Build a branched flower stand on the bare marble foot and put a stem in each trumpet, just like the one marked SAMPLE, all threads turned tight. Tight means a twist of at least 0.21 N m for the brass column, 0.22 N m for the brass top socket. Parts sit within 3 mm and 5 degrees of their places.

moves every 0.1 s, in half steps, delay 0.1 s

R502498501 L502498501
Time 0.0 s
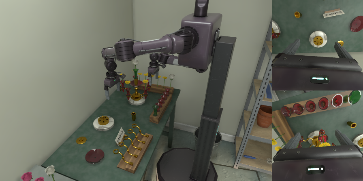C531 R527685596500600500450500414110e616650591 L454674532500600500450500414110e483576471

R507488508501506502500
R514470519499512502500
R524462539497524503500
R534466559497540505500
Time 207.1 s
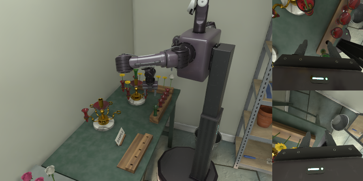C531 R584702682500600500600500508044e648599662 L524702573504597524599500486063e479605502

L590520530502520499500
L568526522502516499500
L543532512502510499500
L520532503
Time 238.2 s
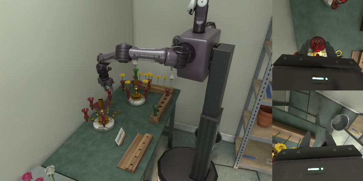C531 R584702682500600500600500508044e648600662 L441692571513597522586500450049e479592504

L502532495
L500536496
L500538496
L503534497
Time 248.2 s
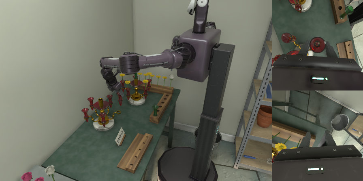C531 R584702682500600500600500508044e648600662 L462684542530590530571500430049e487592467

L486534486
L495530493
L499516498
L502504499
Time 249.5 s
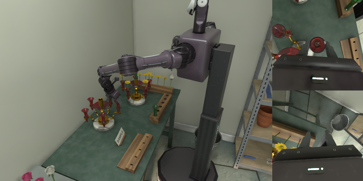C531 R584702682500600500600500508044e648600662 L460697541530591529571499429049e485596471

L501538497
L501530497
L502518499
L504508499
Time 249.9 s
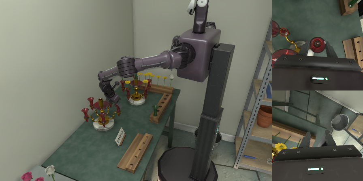C531 R584702682500600500600500508044e648600662 L460704541530591529571499429049e484599473

hold
L501500497
hold
L501500497500502500511
hold
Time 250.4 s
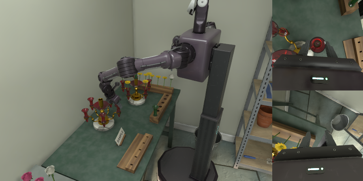C531 R584702682500600500600500508044e648600662 L460704541530591530571500429049e484599473

hold
hold
hold
hold
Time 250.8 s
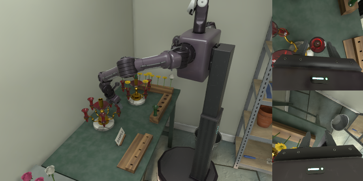C531 R584702682500600500600500508044e648600662 L460704541530591529570500429060e484599473

L502496499
L502476499
L506458498
L532458501500506500503
L562470507500514500500
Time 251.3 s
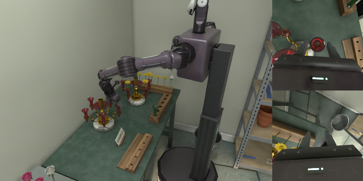C531 R584702682500600500600500508044e648600662 L461698541530591529570500429060e485597470

L585486511501518502500
L598500510498520501500
L602508511500522500500
L603510513500522500500e496500508
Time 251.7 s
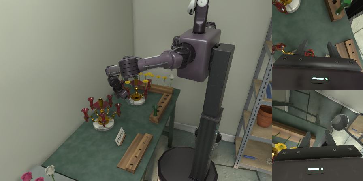C531 R584702682500600500600500508044e648600662 L480696543533591524559500419063e487597467

L602508511499522498500e493500515
L600508512501522497500e491500521
L602508511501522497500e490508525
L602508511500522500500e487510533
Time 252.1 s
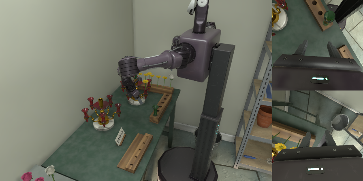C531 R584702682500600500600500508044e648599662 L503699546538591518544500410063e485597470

L600510512500522500500e485510544
L593510510502522499500
L571518508502516499500
L546526504500510500500
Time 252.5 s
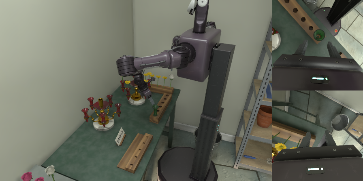C531 R584702682500600500600500508044e647599663 L524701549540591512529500404063e482600479

L525530499
L507530497
L501518497
hold
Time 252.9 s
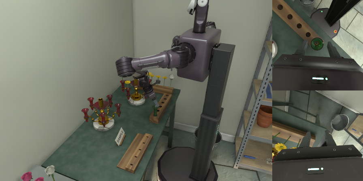C531 R584702682500600500600500508044e647599663 L528708550540591510526499403063e481604483

hold
hold
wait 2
L499500498
hold
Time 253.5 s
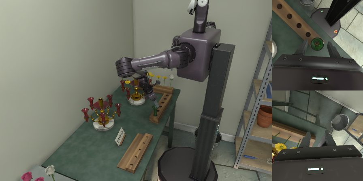C531 R584702682500600500600500508044e647599663 L528708550540591511526500403063e481604483

hold
L499516496
L499534496
L501540497
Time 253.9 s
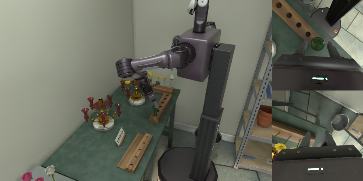C531 R584702682500600500600500508044e647599663 L528712550540591511526500403063e480606484

L501534497
L500520496
hold
hold
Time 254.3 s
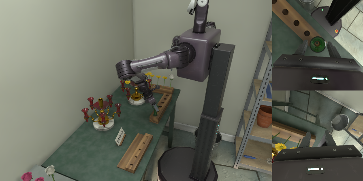C531 R584702682500600500600500508044e647599663 L528717550540591511526500403063e480608486

L501498497500500500480
hold
hold
hold
hold
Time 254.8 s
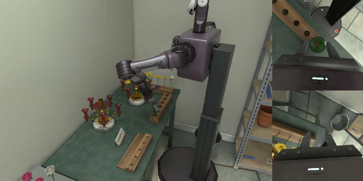C531 R584702682500600500600500508044e647599663 L528716550541591510526500403049e480608486

hold
L499496498
L499478498
L501456497
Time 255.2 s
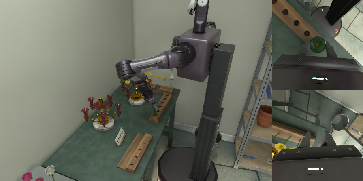C531 R584702682500600500600500508044e647599663 L528714550540591511526500403049e480607485

L501446497
L497444497
L482446496500494500500e505464474
L458448496500484500500
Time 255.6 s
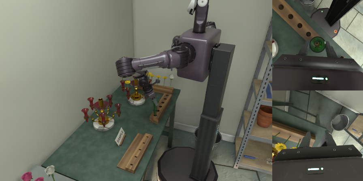C531 R584702682500600500600500508044e648599662 L526702550540591512528500404049e481600480

L434448495501474497500
L414448492501468497500
L407450492500466500500
L408448494500464500500
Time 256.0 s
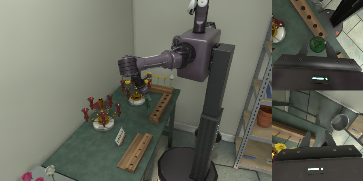C531 R584702682500600500600500508044e648600662 L509691549537591521549500413049e487596467

L408448494500464500500
L408448494498464501500
L408448494499464503500
L408450494501466502500
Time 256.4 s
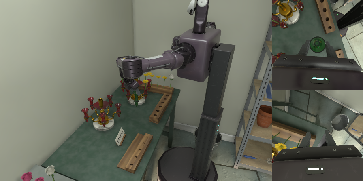C531 R584702682500600500600500508044e648600662 L490681548531591529569499428049e490594461

L405448493500466500500
L405448493500464500500e500484500
L405450493500464500500e496484508
L404454493501464502500e494484513
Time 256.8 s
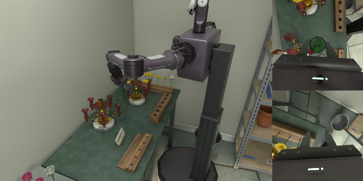C531 R584702682500600500600500508044e648599662 L469669547522591536586500449049e492592458

L403456492501462502500
L401456492501462502500
L403458492500462500500
L405460491500464500500
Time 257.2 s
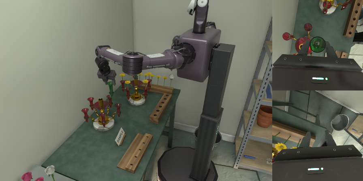C531 R584702682500600500600500508044e648600662 L444659545509591542598499480049e490588462

L416472493499468503500
L431490494499474503500
L462510495500484500500
L486522497
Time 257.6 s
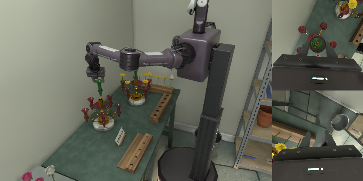C531 R584702682500600500600500508044e648600662 L429657544501591542600499499049e487587468

L499516498501498502500
L503506497
hold
hold
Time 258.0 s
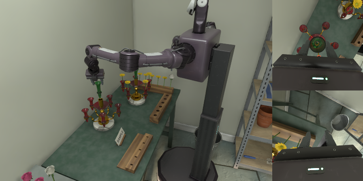C531 R584702682500600500600500508044e648600662 L428659544500591542600500500049e487588467

hold
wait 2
L504498500
hold
hold
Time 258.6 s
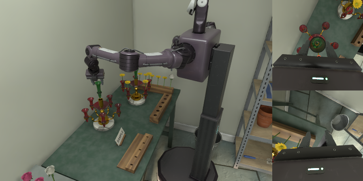C531 R584702682500600500600500508044e648600662 L428659544500591542600500500049e487588467

hold
L503510497
L505522496
L505530496
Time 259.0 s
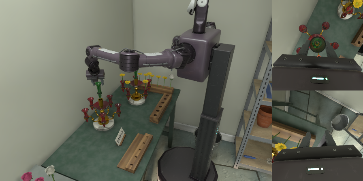C531 R584702682500600500600500508044e648600662 L429662544500591542600500500049e487589467

L503534497
L501538497
L501538497
L504530499
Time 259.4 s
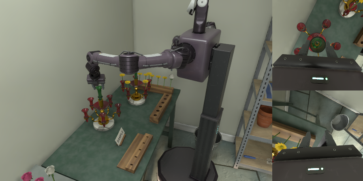C531 R584702682500600500600500508044e648600662 L429670544500591542600500500049e486592467

L504520499
hold
L501500497
hold
hold
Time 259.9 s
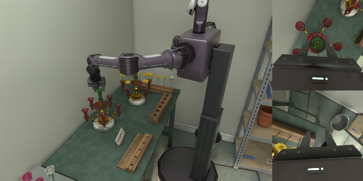C531 R584702682500600500600500508044e648600662 L429673544500591542600500500049e486593468

L504500499500500500511
hold
hold
hold
L501494497
